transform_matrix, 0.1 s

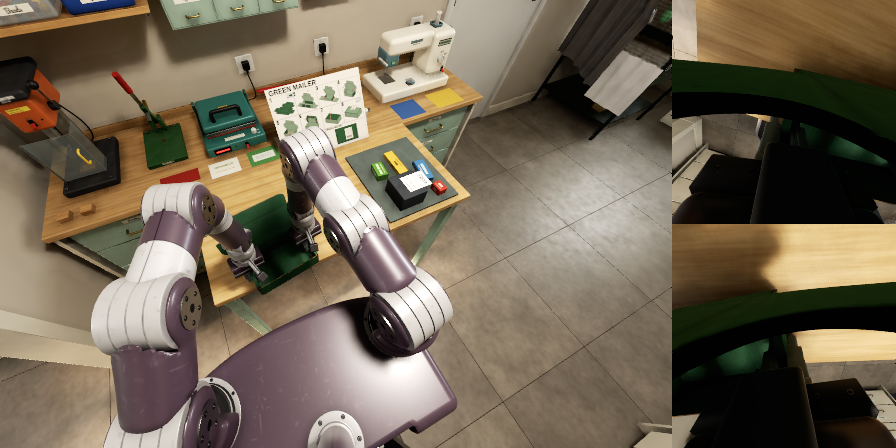R 446 -130 33, -1 0 -100, 15 -99 0, 13. L 419 81 37, -2 9 -100, 15 -98 -10, 15. Base. Camera 4 -30 870, 48 -23 -84, -43 -90 0
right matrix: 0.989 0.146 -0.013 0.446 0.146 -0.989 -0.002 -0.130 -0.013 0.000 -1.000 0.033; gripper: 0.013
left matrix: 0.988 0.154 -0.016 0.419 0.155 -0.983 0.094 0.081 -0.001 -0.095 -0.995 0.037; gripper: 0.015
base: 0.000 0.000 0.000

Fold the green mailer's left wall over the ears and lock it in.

right matrix: 0.988 0.155 -0.012 0.445 0.155 -0.988 -0.003 -0.131 -0.013 0.001 -1.000 0.029; gripper: 0.007
left matrix: 0.987 0.159 -0.029 0.417 0.161 -0.980 0.119 0.085 -0.009 -0.122 -0.992 0.034; gripper: 0.011
